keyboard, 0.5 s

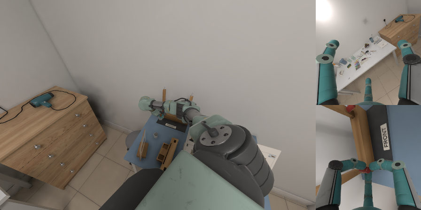R 47 681 632, 54 77 34, -76 62 -21, 10, tips 0 -15 132, 10 5 131, -12 7 132. L -537 124 -397, -76 30 57, 61 4 79, 142, tips 0 82 147, 71 -41 147, -71 -41 147. Base. Head -48 43. Camera 789, 0 68 73, 100 0 0

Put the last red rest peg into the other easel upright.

R> a7 f25 w15 i6 e2 j3 x10 thumb 0 -1 0 index 2 1 1
